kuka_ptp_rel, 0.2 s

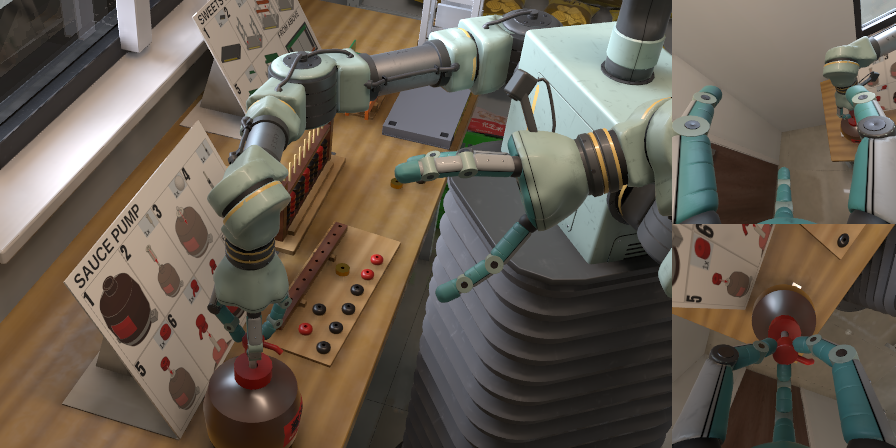R joints 88 -1 -85 67 -132 117 66, 538 60 211, -2 -2 -100, -79 61 0, 23, tips 0 -18 146, 17 10 146, -17 10 146. L joints 105 69 -45 143 -132 105 -67, 414 255 556, 90 -25 -37, -29 -95 -7, 142, tips 0 82 147, 71 -41 147, -71 -41 147. Torso joints 397. Base. Camera 727 861 1079, -27 -73 -63, -95 30 6

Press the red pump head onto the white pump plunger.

R: PTP_REL {A1 0.00, A2 -0.02, A3 -0.01, A4 -0.06, A5 0.01, A6 -0.01, A7 -0.04}
R: GRIP(9.7)
R: SET_thumb({thumb_x 0.0, thumb_y -17.1, thumb_z 8.0})
R: SET_index({index_x 22.0, index_y 12.1, index_z 13.0})
R: SET_middle({middle_x -22.1, middle_y 13.0, middle_z 13.0})
